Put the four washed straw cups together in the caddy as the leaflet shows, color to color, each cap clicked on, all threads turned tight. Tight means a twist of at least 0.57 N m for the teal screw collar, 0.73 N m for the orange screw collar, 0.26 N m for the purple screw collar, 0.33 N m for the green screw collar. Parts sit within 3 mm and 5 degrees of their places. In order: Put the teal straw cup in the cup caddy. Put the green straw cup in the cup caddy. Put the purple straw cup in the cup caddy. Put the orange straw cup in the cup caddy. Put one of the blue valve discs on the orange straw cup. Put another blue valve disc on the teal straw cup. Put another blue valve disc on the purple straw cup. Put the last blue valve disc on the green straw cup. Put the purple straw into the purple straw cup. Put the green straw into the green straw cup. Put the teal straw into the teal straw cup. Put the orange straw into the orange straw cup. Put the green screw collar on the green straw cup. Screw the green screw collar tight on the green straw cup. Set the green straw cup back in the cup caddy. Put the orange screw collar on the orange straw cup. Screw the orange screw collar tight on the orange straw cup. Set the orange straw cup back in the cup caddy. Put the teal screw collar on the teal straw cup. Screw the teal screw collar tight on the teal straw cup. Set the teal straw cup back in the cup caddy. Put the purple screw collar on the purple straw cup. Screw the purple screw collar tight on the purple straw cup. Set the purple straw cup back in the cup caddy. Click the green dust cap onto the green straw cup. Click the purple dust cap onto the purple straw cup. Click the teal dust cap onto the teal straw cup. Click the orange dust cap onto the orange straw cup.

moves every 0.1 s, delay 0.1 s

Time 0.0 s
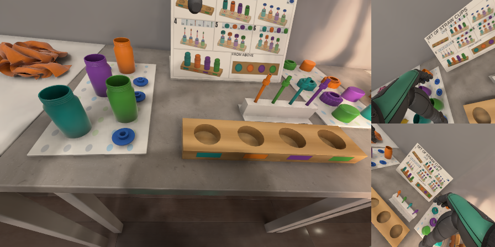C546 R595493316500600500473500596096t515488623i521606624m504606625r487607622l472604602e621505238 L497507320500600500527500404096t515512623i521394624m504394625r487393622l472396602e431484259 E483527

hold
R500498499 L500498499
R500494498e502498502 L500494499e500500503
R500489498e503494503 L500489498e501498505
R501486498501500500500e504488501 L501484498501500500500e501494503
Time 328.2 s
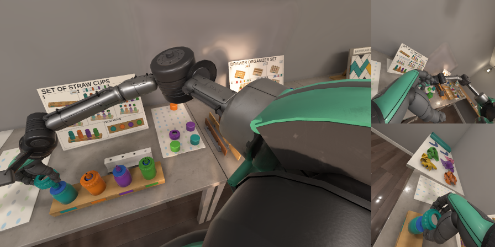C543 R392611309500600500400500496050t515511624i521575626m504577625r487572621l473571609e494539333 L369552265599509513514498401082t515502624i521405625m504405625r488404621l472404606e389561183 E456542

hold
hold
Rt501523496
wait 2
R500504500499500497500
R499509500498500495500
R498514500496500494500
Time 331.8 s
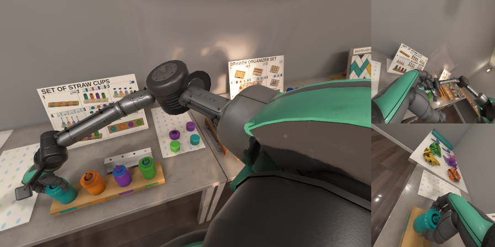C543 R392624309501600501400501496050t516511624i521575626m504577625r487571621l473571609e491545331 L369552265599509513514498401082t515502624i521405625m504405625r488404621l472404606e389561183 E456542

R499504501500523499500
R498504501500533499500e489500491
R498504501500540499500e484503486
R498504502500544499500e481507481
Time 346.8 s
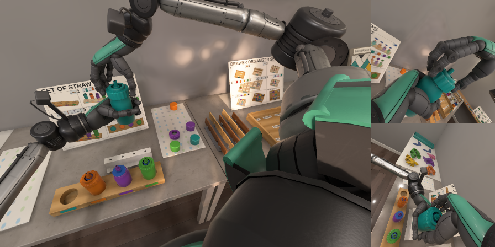C543 R453554344498600496400499503066t515506624i522587625m504588626r488588622l472590609e560522341 L461570347600504505505499400010t516473622i521442623m504455619r487449620l472435609e412579236 E456542

R502500502500451502500 L500499498500507500500
R502500502500451503500 L500499498500508500500
R501500502500450502500 L500500498499508500500
R501500502500451502500t500502500i499498500m500498500r500498500l500499500e455498506 L500499498500508500500
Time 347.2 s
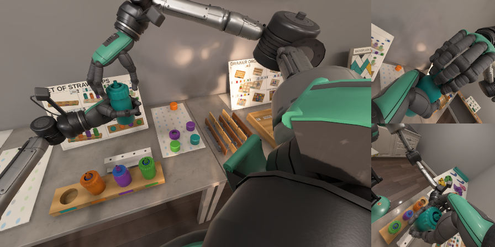C543 R454554345499600495431495428066t515506624i522587625m504588626r488588622l472590609e547524345 L462570345600504492492499400010t516473622i521442623m504455619r487449620l472435609e415576241 E456542

R500500501500457502500t500505500i499495500m500495500r500495500l500496500 L500499498500507500500
R500500501500465501500l500496500 L500499498500505500500
R501501501500479500500t500504500i500495500m500495500r500495500l500495500 L500500499500503500500
R501500500t500504500i500496500m500499500r500496500l500496500
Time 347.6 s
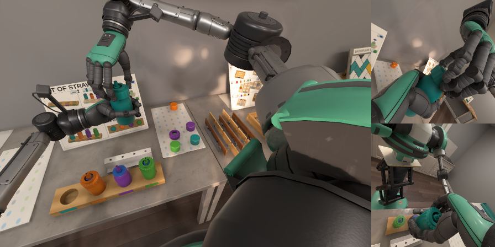C543 R454555346499600494476494403057t515510624i521582625m504583626r488583622l472585609e533525346 L462570344599503484484499401010t516473622i521442623m504455619r487449620l472435609e417574244 E456542

Rt501500500i501500500m500499499r500496500l500496500
Rt501507500i500497500m500498499r500495500l500496500
Rt501516498i500492499m500495499
Rt501525496i499487499m500492499
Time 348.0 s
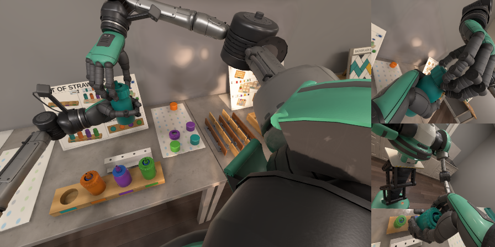C543 R454555346499600494476494403052t515515624i521580625m504583625r488578622l472580609e532524346 L462570344599504484484499401010t516473622i521442623m504455619r487449620l472435609e416574245 E456542

R499500500500501500500t501520497i500489499
R500500499500513500500t501517497i500489499m501490499r500497499l500497500 L500500500500498500500t499474492i499509497l502504499
R500499498500527499500t500512498i500491499m501493499l500496500 L501500501500495500500
R501499497500539498500t500508499i499494499m500494499r500498500e538497498 L502499501500493500500
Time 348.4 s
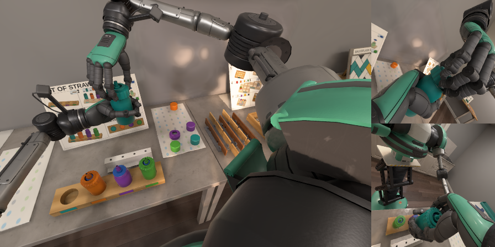C543 R454555346499600494463494407050t515515624i522579626m504582625r488577622l472578609e535525346 L462570345599503486486499401009t515473622i521442623m504455619r487449620l472436608e417574244 E456542

R500499497500548498500t500507499i499496499m500495499r500499500 L501499501500492501500i500511497
R499499497500552498500t500505500i499498500m500496500 L500500501500491501500
R498499498500552498500t501504500 L499499501500490500500
R497499498500551498500t501504500i500498500m500497500e530494491 L499499501500490500500
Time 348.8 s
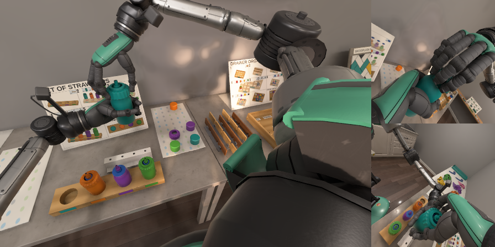C543 R454554344499600495412497453052t515514625i521579625m504582626r487577622l472575609e552524344 L462570346600504498498498400009t515473622i521442623m504455619r487449620l472436608e414577240 E456542

R497499499500550498500t501503500 L499499501501491500500i500510498l502503500
R497499499501550498500i500498500 L498499501501491501500
R497500499501550498500r501500500 L499500501500491501500
R497500500500551498500t500505500e487482500 L498500502500490500500e491500490
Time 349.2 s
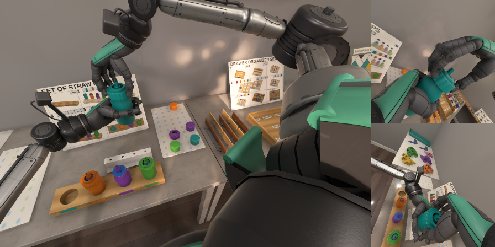C543 R452555344498600496406500535052t515513625i521579626m504582626r488577622l472575609e560520341 L462570347599505512513499401010t515473622i522440625m504455619r487449620l472435609e412580234 E456542

R497500501499552498500 L498500502500490500500
R497500501500552497500t500503499 L498499502500491500500t500475493i499513496
R497500502500552497500r499500500e457475500 L498499501500491500500
R497500502500547498500t500501500i500499500m500498500r500499500 L498499501500492500500
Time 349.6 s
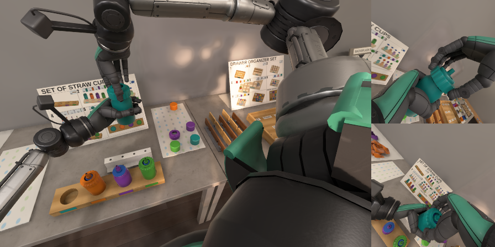C543 R451555345498600497458502591052t515514624i522579626m504582626r488578622l472575609e547511342 L461570349596505526526499404010t515474622i522441624m504455619r487449620l472435609e408579230 E456542

R498500501500539498500t500500501i500501500m500501500r501500500 L498500501500493500500i499510497
R500500500500525498500t500499501r501501500l500501500e475489496 L499500501500495500500
R501500500t500499500i500502500m500502500r500502500l500502500 Li499512496
R501500499500492500500t500498500i500502500m500502500r500503500l500504500 L501500500500502500500
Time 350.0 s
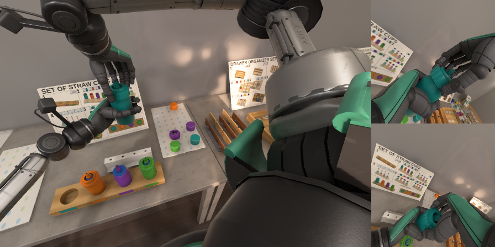C543 R451555345499600497496503600055t515513625i522580626m504584626r489578622l472576609e536506340 L461570349594505533533499406010t515474622i522442624m504455619r487449620l472435609e406578228 E456542

R502499499500476501500t500496500i500504500m500504500r500505500l500505500 L502499499500505500500
R502499498500463502500t500494500i499508500m500506500r500509500l500512500 L502500499500507500500i499509497l502504499
R503500498500454502500i499506500m500503500r499507500l501508500e542519502 L501499499500508500500
R503500498500449502500m500500499 L501500498499509500500
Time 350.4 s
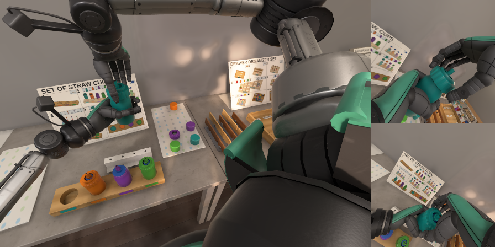C543 R451555345499600497448502585066t515507625i521588626m504589626r488587622l472588610e549512342 L461570349597505524524499403010t515474622i521442623m504455619r487449620l472436608e409580230 E456542

R503499498500448503500l500502499 L501500498500509500500
R503500499500449503500i500499500 L501499498500509499500
R503500500500450503500l500501500 L500499498500509499500
R503499501500450503500e505509500 L500499498500508500500
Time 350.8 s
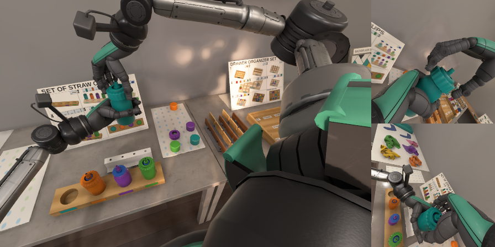C543 R452555344499600497406500534066t515506625i521588626m504587625r488588622l472589609e559519341 L461570347599504512513499401010t515474622i521442623m504455619r487449620l472436608e411580233 E456542

R502499502499450503500 L500500498500508500500
R502499502499450503500l500501500 L500500498500509500500
R502500502499449503500 L499499498500509500500
R501500502500448503500 L500499499500509500500
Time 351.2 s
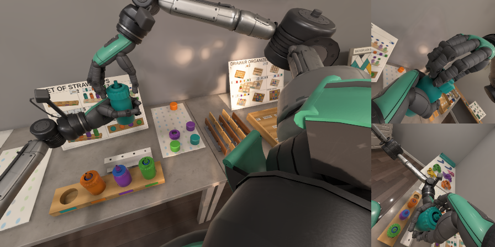C543 R454555345499600495413496451066t515506625i521587626m504587625r488588622l473590609e554524344 L462570346600504498498499400010t515474622i521442623m504455619r487449620l472436608e414578239 E456542

R501500502500448502500e457500507 L500500498500509500500
R500500502500452502500t500503499i500497499m500495500r500495500l500496500 L500499498500508500500
R500500501500459501500t500508499 L500499498500507500500
R500500500500472500500t500503500i500496500m500495501r500495500l500496500 L500499498500505500500
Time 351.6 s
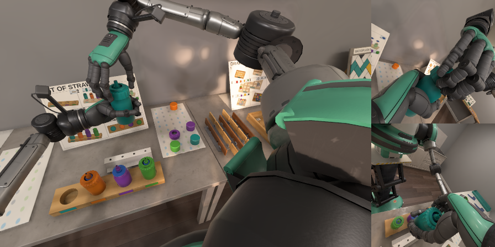C543 R454555346499600495466494406060t515509624i521584625m504584625r488584622l473586609e536524346 L462570345599504486486499401010t515474622i521442623m504455619r487449620l472436608e416574244 E456542

R501499500500487500500t500505500i500495500m499500500r500496500l500495500
R501500500i500497500m500499500r500495500l500495500
Rt501515499i500493500m500496499l500496500
Rt502525496i500488499m500493499
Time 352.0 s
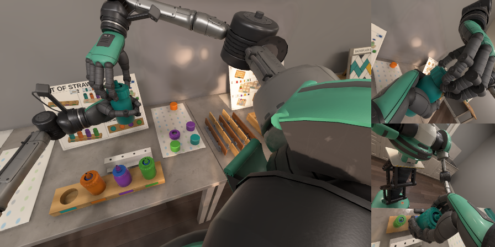C543 R454555346499600494477494403053t515514624i521581625m504583625r488579622l473581609e532524346 L462570344599503484484499401010t515474622i521442623m504455619r487449620l472436608e416574245 E456542

Rt501522496i500489499
Rt501520496i500487498m500491498r500497500l500497500
R500499499500508499500t501515497i499490499m500492499r500496500l500496500e508498500 L500500500500499500500
R500499498500522499500t501512498i499492499m501493499r500498499 L500500501500497500500
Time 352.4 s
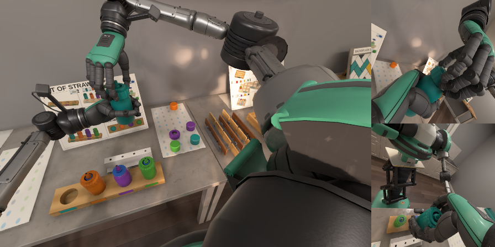C543 R454555346500600494472495404050t515516624i521580625m504583625r487577622l473578609e534524346 L462570344599503484484499401010t515474622i521442623m504455619r487449620l472436608e417574244 E456542

R501499498500535499500t501510499i499494500m501495500e536498499 L501500501500494501500t501475492i499509498m500501499l501503500
R501499497500545498500t501509499i500495500r500499500 L501500501500492501500
R500499497500550498500t501508499m500496500r500500501 L501499501500491500500
R498499497500552498500t501507500i500496500e542497491 L500499501500490500500
